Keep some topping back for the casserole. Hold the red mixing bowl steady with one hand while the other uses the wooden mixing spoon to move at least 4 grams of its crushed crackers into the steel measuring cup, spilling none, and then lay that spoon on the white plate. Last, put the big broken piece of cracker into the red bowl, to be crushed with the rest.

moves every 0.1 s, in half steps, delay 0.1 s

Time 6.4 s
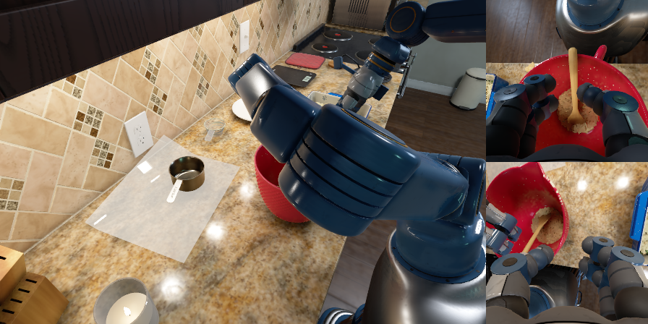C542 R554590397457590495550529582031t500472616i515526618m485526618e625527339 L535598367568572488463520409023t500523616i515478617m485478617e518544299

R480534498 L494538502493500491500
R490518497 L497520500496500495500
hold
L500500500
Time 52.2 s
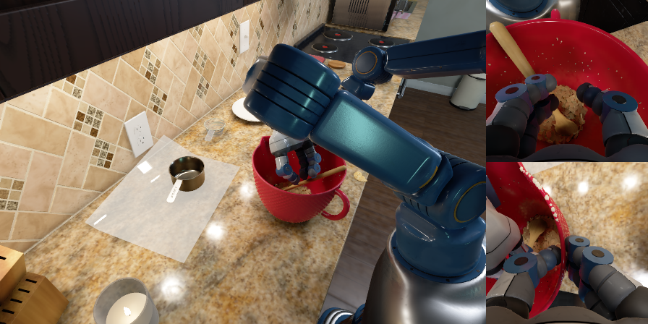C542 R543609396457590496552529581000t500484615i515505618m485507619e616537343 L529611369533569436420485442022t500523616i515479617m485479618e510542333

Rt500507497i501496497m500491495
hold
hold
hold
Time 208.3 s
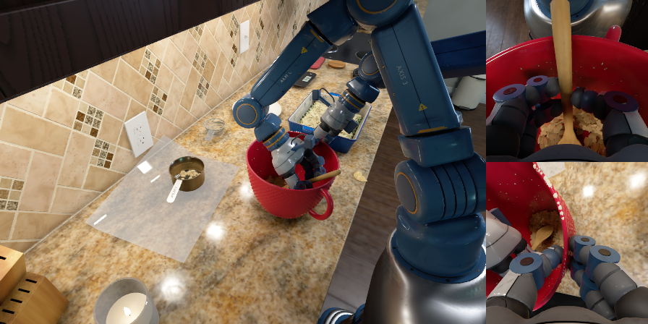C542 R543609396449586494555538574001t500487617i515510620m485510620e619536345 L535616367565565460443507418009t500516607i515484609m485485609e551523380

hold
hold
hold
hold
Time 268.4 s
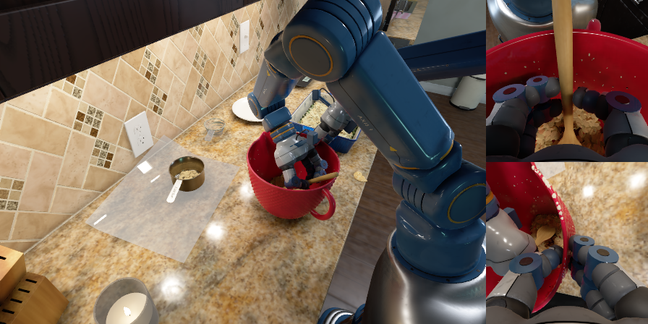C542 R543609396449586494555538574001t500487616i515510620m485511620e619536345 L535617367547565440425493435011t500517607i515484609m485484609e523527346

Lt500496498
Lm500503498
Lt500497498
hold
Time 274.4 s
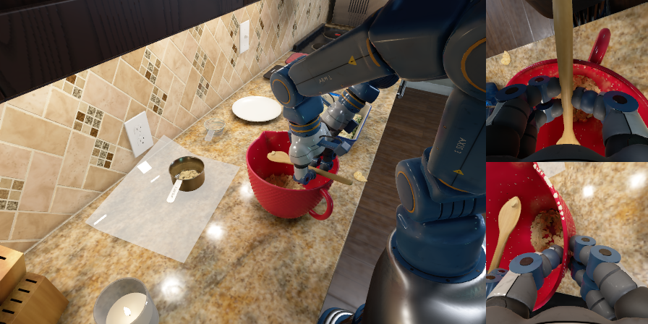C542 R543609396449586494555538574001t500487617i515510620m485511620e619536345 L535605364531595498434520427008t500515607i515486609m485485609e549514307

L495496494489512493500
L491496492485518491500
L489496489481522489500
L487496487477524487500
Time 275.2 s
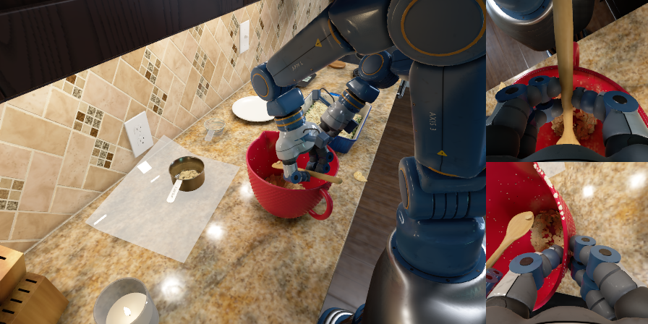C542 R543609396449586494555538574001t500487617i515510620m485511620e619536345 L531604361540585467420516443008t500515607i515486609m485485609e543512325

L488498491479526489500t500493495m500508493
L491502495479526493500
L492504496478528494500
L493506501479528496500
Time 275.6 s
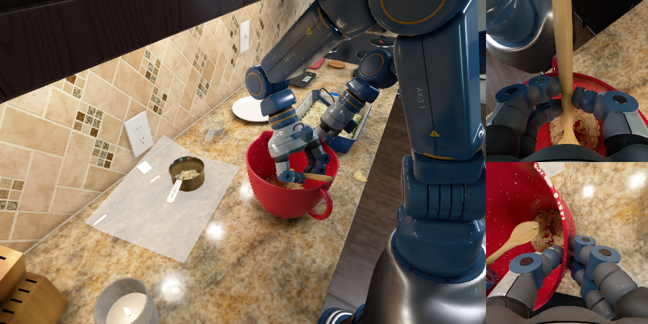C542 R543609396449586494555538574001t500487617i515510620m485511620e619536345 L529604359538575446411514457008t500516607i515486609m485486608e546511344

L495508504480528498500
L496510501479530499500
L493510501479530499500
L494510502482530499500
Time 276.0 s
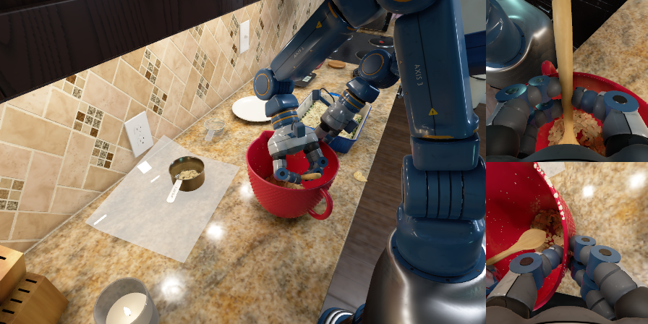C542 R543609396449586494555538574001t500487617i515510620m485511620e619536345 L528606359526563427404511476008t500516607i515486609m485486608e556514368

L495512504482528499500
L497522502483516501500
L500530503486504501500
L500524497490500500500
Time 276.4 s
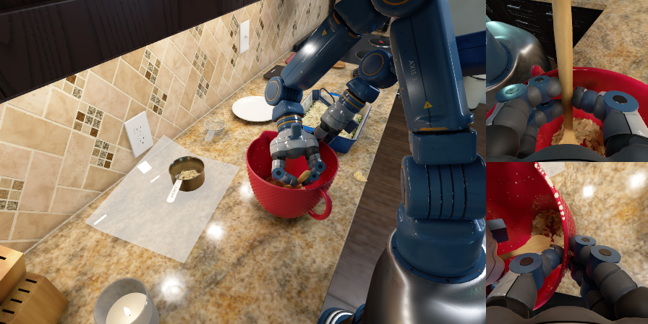C542 R543609396449586494555538574001t500487617i515511620m485511620e619536345 L527609359511552415401510493008t500516607i515486609m485486608e562520381

L499512493
L497510500510500500500
L495512509522500498500i500509494m500508495
L495514516523500497500
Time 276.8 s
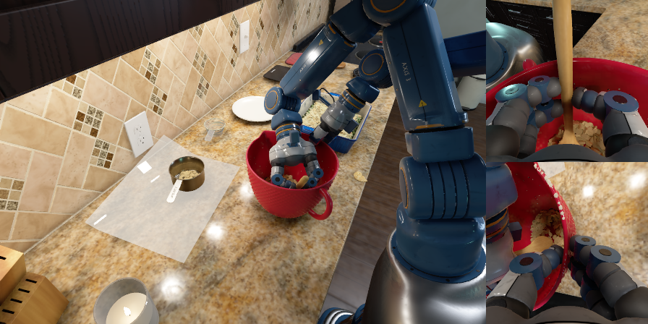C542 R543609396449586494555538574001t500487617i515510620m485511620e619536345 L526613359511550414401510493008t500516607i515486609m485486608e562524386

L496514521523500497500
L496514524522500498500
L496514524519500498500
L497510522516500498500
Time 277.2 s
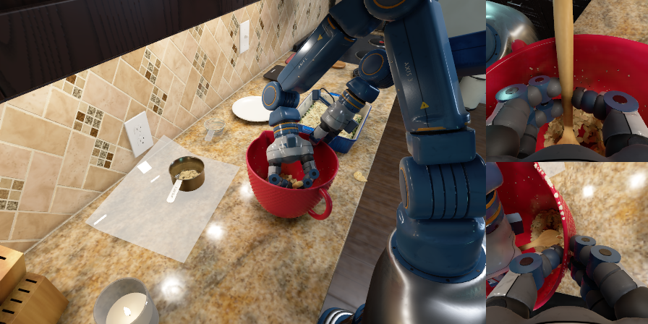C542 R543609396449586494555538574001t500487617i515510620m485511620e619536345 L525616363512564424401513495008t500516607i515486609m485485609e560520381

L499506521516500498500
L501498514516500498500
L502488509519500498500
L501482504523500497500
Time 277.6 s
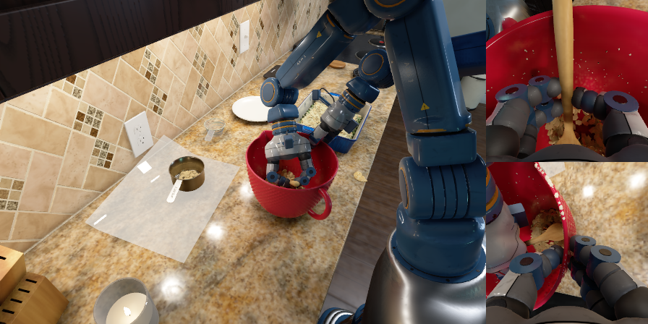C542 R543609396449586494555538574001t500487617i515511620m485511620e619536345 L525618368514572432401515496008t500516607i515486609m485486609e558518377

L501482502525500496500
L501482502523500497500
L501482502523500497500
L502480499523500497500
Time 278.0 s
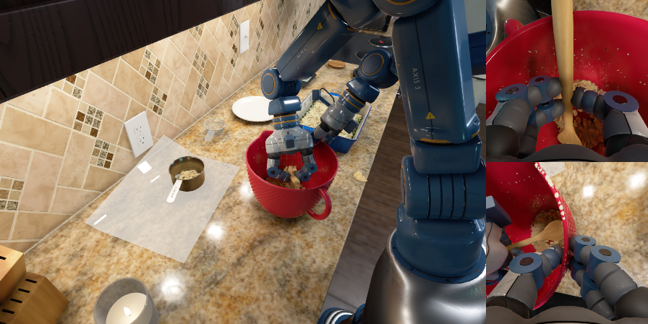C542 R543609396449586494555538574001t500487617i515511620m485511620e619536345 L525614369515583446402517499007t500516607i515486609m485486608e552512359

L500480497523500497500e454502389
L499482496523500497500e463510397
L499482493522500498500e476512407
L499480483519500498500
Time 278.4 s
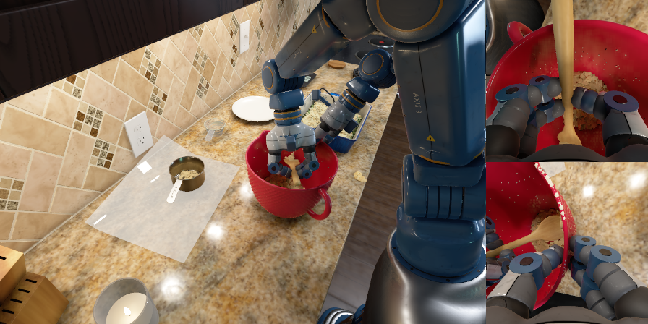C542 R543609396449586494555538574001t500487617i515511620m485511620e619536345 L525610368517591462402519503007t500516607i515486609m485486608e543512335

L496482472516500498500
L495486474512500499500
L497488480507500499500
L500492490
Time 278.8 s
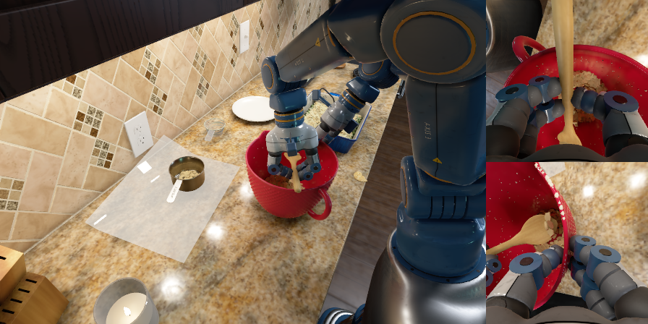C542 R543609396449586494555538574001t500487617i515511620m485511620e619536345 L524606363518595473402520505007t500516607i515486609m485486608e541515317

hold
hold
hold
hold
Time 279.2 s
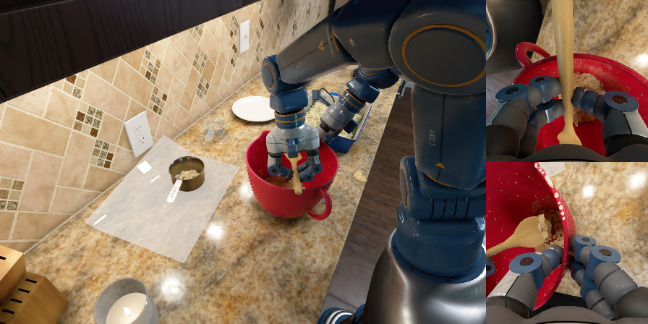C542 R543609396449586494555538574001t500487617i515511620m485511620e619536345 L524605362518595475402520505007t500516607i515486609m485486608e542515314

L500498500504496499500
L502496499510492500500
L503494498514490499500
L505492496517488499500
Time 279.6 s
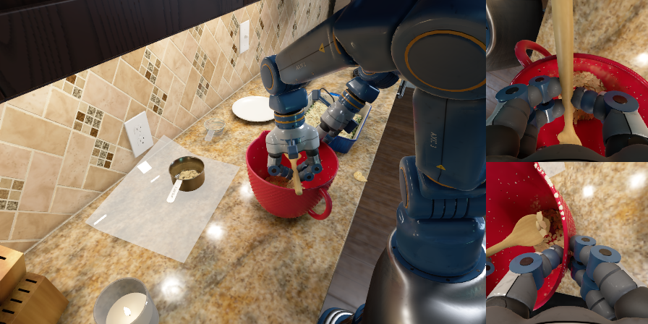C542 R543609396449586494555538574001t500487617i515511620m485511620e619536345 L524605362519596479402520503007t500516607i515486609m485486608e542516311

L505492496520484497500
L503492498522482498500
L502492496522482498500
L505490496523482500500
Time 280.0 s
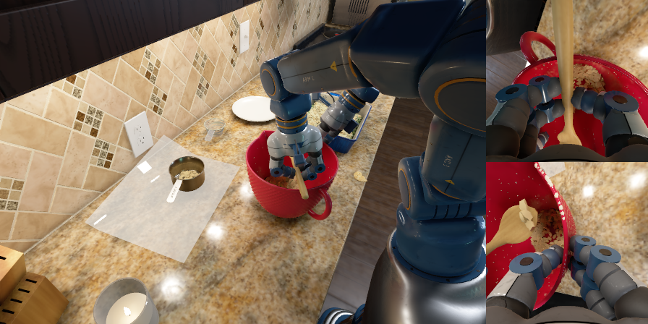C542 R543609396449586494555538574001t500487617i515511620m485511620e619536345 L525603361522598495402521495007t500516607i515486609m485486608e544519300

L505490496523482500500
L500492497522484498500
L484494499516484498500
L467496503509486498500
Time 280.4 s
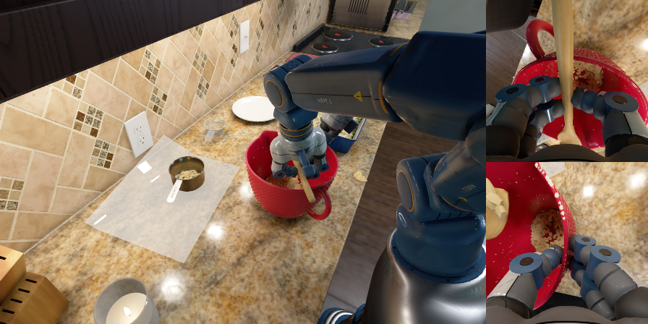C542 R543609396449586494555538574001t500487617i515511620m485511620e619536345 L526601360522597515404524486007t500516607i515486609m485486608e549524288

L455496507503488500500
L451498508500488500500
L449498509499488498500
L448496508499488498500
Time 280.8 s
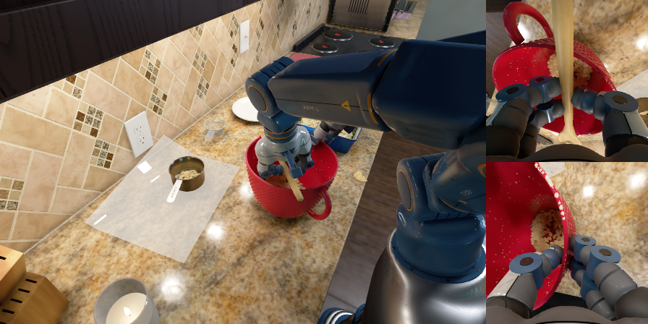C542 R543609396449586494555538574001t500487617i515511620m485511620e619536345 L517601361521596520406525477007t500516607i515486609m485486608e546525289

L448496508500488500500
L449498507500490500500
Rt500507496i500497499m499498499 L449498507498490501500
L448498508497488500500
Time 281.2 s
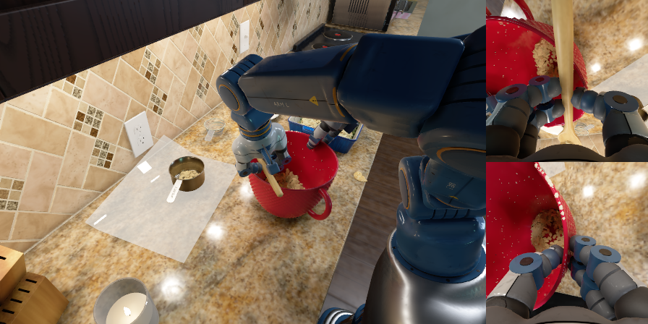C542 R543609396449586494555538574001t500487617i515511620m485511620e619536345 L505600363520596522409526469007t500516607i515486609m485486608e541525294

L448498508499488498500
L448498508500488500500
L448496508500488500500
L448496508500488500500t500493496i500509493m500506496
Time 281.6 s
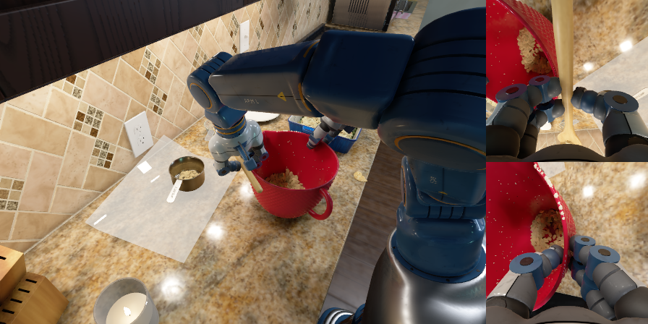C542 R543609396449586494555538574001t500487616i515510620m485511621e619536345 L493600365519596522412526461007t500516607i515486609m485486608e535526299

L451502508498490501500
L451508508497490500500
L455518507496490498500
L464530505498492497500
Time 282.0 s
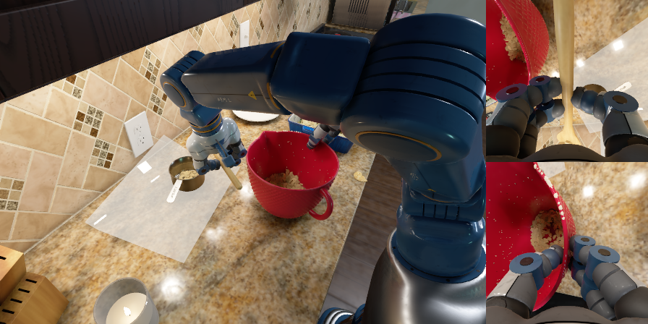C542 R543609396449586494555538574001t500487616i515510620m485511621e619536345 L482600367517596523416526453007t500516607i515487608m485486608e528528304

L475540504498496497500
L484546502496498498500
L490548503496500498500t500492494m500507495
L491548505496500498500
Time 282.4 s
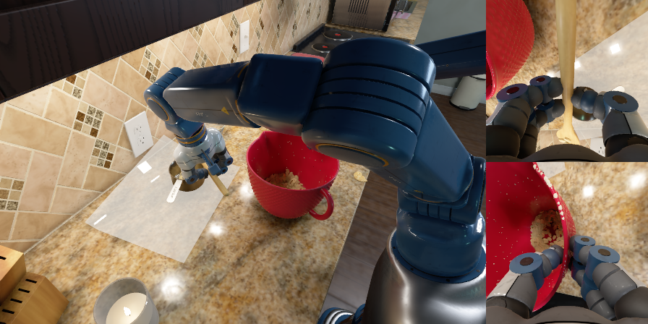C542 R543609396449586494555538574001t500487616i515510620m485511621e619536345 L476609367519596521418527449007t500516607i515487608m485487608e521534308

L490548503496500498500
L491544502495500496500
L492526503486500495500
L494506505478502494500
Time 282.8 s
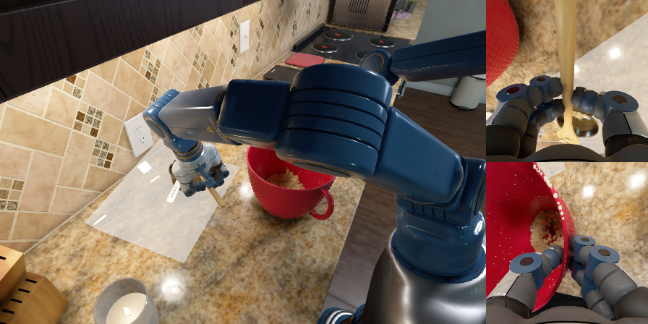C542 R543609396449586494555538574001t500487616i515510620m485511621e619536345 L474619368522596518419528449006t500516607i515487608m485487608e516540310

L495490506472504494500
L495480506469502493500
L495476506467502493500
L495476506465504494500
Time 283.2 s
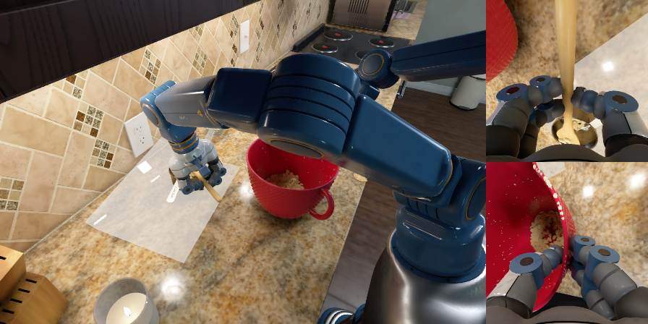C542 R543609396449586494555538574001t500487616i515510620m485511621e619536345 L472618369527596498419521445006t500516607i515487608m485487608e512541321

L495478509465508497500
L493480511467510503500i499507495
L492484509469514509500
L493488508469516512500
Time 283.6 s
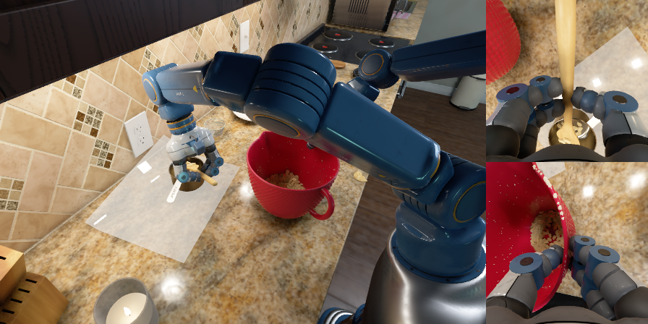C542 R543609396449586494555538574001t500487616i515510620m485511621e619536345 L471614371527592472417508445006t500516607i515487608m485487608e509543334

L495490509470518513500
L493490511471518512500
L493490508473516511500
L493490508477514510500
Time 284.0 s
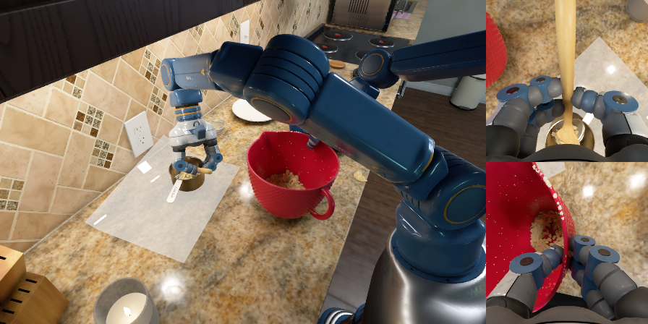C542 R543609396449586494555538574001t500487616i515510620m485511621e619536345 L469611373514585449411489457006t500516607i515487608m485487608e510543344

L495492506482512509500
L496494505485510507500
L497496502488508504500
L498498501492504503500
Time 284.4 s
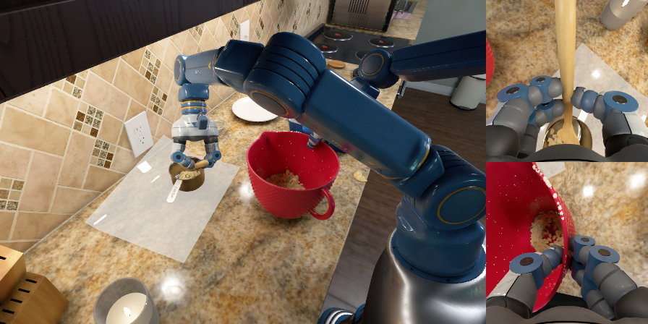C542 R543609396449586494555538574001t500487616i515510620m485511621e619536345 L468610375503577436408477468006t500516607i515487608m485487608e510545350

L500498500497502502500
hold
hold
hold
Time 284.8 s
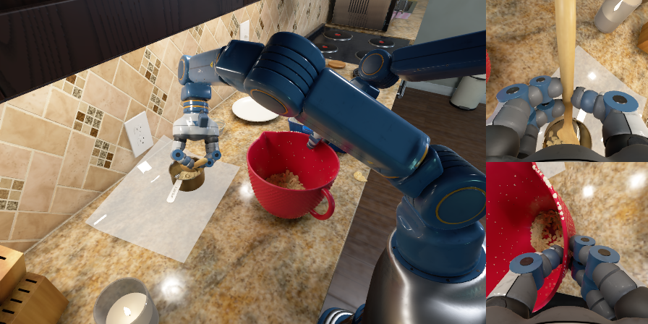C542 R543609396449586494555538574001t500487616i515510620m485511621e619536345 L468609375501575433408475471006t500516607i515487608m485487608e510545351

Rm500497498 L503492500505494496500
L507484502510488490500
L510476503515482486500e502496493
L511472501519478482500e500496490
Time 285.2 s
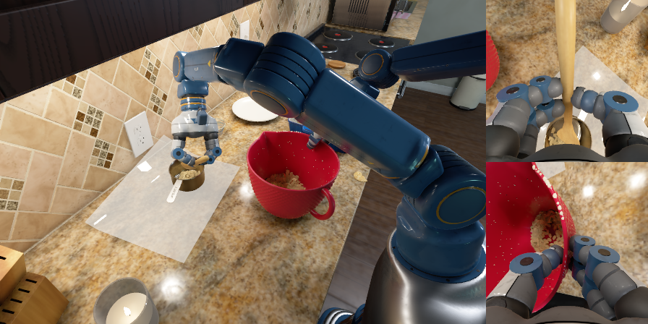C542 R543609396449586494555538574001t500487616i515510620m485512620e619536345 L469607375508578438409481464006t500516607i515487608m485487608e510545351

L518472506520478480500
L523474510517480479500
L522480508512482486500
L516486508507488489500
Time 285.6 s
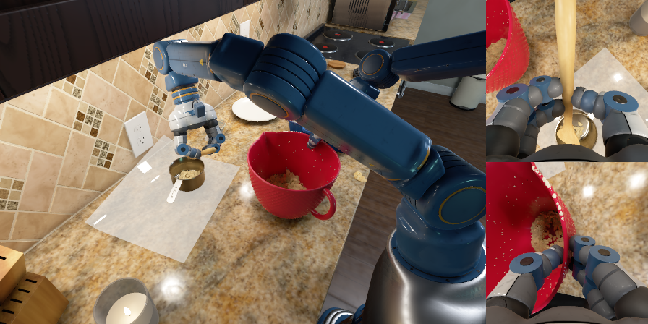C542 R543609396449586494555538574001t500487616i515510620m485512620e619536345 L473601377529583451414499448006t500516607i515487608m485487608e510544348

L508492504505494494500
hold
hold
hold
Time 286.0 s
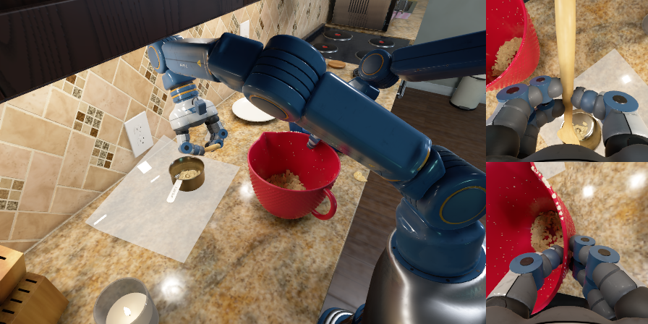C542 R543609396449586494555538574001t500487616i515510620m485512620e619536345 L474600378534583455417504445006t500516607i515487608m485487608e510545347

L505504496506498501500t500491494i499507496
L508510494516496501500
L510512487526494500500
L513514485531492501500
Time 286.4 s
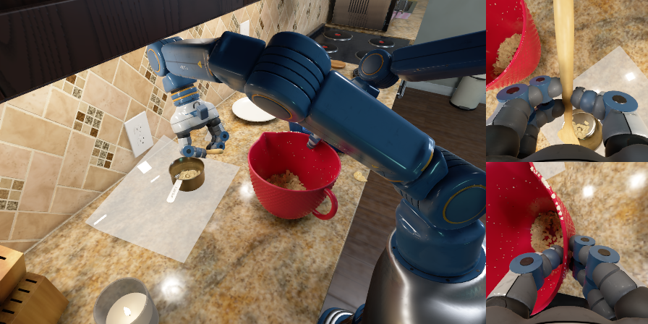C542 R543609396449586494555538574001t500487616i515510620m485512620e619536345 L475602377534586462418508444006t500515607i515487609m485487608e510543344

L513516485535490503500
L515516486535490503500
L516516485535490503500
L518514484537492502500e529474439
